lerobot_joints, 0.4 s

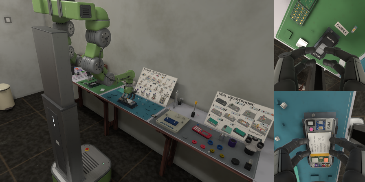R joints -9 -20 51 54 148 102 -24, 438 -144 32, 0 0 -100, -100 -1 0, 49, tips 19 -32 133, 18 33 134, -18 33 134, -18 -31 133. L joints 28 -6 44 59 140 119 -121, 452 399 100, 0 0 -100, 60 -80 0, 19, tips 19 17 131, 18 -17 131, -18 -17 131, -18 17 131. Torso joints 848. Base. Camera -566 -1034 807, 70 56 -45, 65 -76 7
{"right_j1.pos": -8.6, "right_j2.pos": -20.0, "right_j3.pos": 50.9, "right_j4.pos": 53.8, "right_j5.pos": 148.2, "right_j6.pos": 102.0, "right_j7.pos": -23.9, "right_grip.pos": 39, "right_thumb_x.pos": 18.5, "right_thumb_y.pos": -32.1, "right_thumb_z.pos": 133.4, "right_index_x.pos": 18.4, "right_index_y.pos": 32.9, "right_index_z.pos": 134.2, "right_middle_x.pos": -18.4, "right_middle_y.pos": 33.1, "right_middle_z.pos": 133.8, "right_ring_x.pos": -18.4, "right_ring_y.pos": -31.5, "right_ring_z.pos": 133.3, "left_j1.pos": 28.4, "left_j2.pos": -5.8, "left_j3.pos": 43.5, "left_j4.pos": 58.7, "left_j5.pos": 139.6, "left_j6.pos": 118.9, "left_j7.pos": -121.5, "left_grip.pos": 15, "left_thumb_x.pos": 18.6, "left_thumb_y.pos": 17.4, "left_thumb_z.pos": 130.5, "left_index_x.pos": 18.4, "left_index_y.pos": -17.2, "left_index_z.pos": 131.0, "left_middle_x.pos": -18.4, "left_middle_y.pos": -16.9, "left_middle_z.pos": 130.7, "left_ring_x.pos": -18.4, "left_ring_y.pos": 16.8, "left_ring_z.pos": 130.8, "t1.pos": 847.5, "forward.pos": 0.0, "left.pos": 0.0, "turn_left.pos": 0.0}

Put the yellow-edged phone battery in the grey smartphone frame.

{"right_j1.pos": -8.6, "right_j2.pos": -20.5, "right_j3.pos": 51.9, "right_j4.pos": 54.1, "right_j5.pos": 147.6, "right_j6.pos": 103.5, "right_j7.pos": -24.6, "right_grip.pos": 41, "right_thumb_x.pos": 18.5, "right_thumb_y.pos": -33.1, "right_thumb_z.pos": 134.9, "right_index_x.pos": 18.4, "right_index_y.pos": 33.7, "right_index_z.pos": 136.7, "right_middle_x.pos": -18.4, "right_middle_y.pos": 34.3, "right_middle_z.pos": 136.0, "right_ring_x.pos": -18.4, "right_ring_y.pos": -33.1, "right_ring_z.pos": 135.8, "left_j1.pos": 28.4, "left_j2.pos": -5.8, "left_j3.pos": 43.6, "left_j4.pos": 58.7, "left_j5.pos": 139.6, "left_j6.pos": 118.9, "left_j7.pos": -121.5, "left_grip.pos": 14, "left_thumb_x.pos": 18.7, "left_thumb_y.pos": 16.6, "left_thumb_z.pos": 131.0, "left_index_x.pos": 18.4, "left_index_y.pos": -16.7, "left_index_z.pos": 130.9, "left_middle_x.pos": -18.4, "left_middle_y.pos": -16.4, "left_middle_z.pos": 130.4, "left_ring_x.pos": -18.4, "left_ring_y.pos": 16.3, "left_ring_z.pos": 130.5, "t1.pos": 847.4, "forward.pos": 0.0, "left.pos": -0.1, "turn_left.pos": 0.0}
